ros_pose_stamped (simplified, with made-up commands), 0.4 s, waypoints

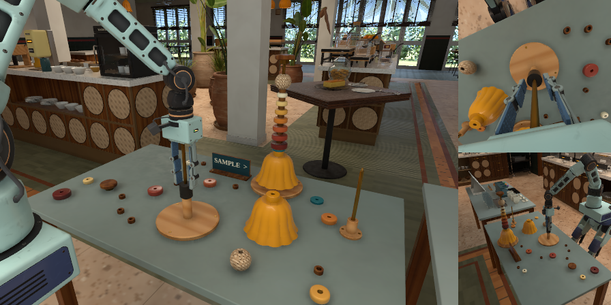R 483 -30 145, 0 0 -100, 9 100 0, 45. Base. Camera -106 -493 524, 81 44 -38, 48 -88 0
pose: {position: {x: 0.4827, y: -0.0300, z: 0.1447}, orientation: {x: 0.048, y: 0.999, z: 0.002, w: 0.002}}
gripper: {position: 0.0447}
base: {forward: 0.0000, left: 0.0000, turn_left: 0.000}

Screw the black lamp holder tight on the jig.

pose: {position: {x: 0.4822, y: -0.0303, z: 0.1447}, orientation: {x: -0.246, y: 0.969, z: 0.000, w: 0.002}}
gripper: {position: 0.0525}
base: {forward: 0.0003, left: -0.0004, turn_left: 0.001}
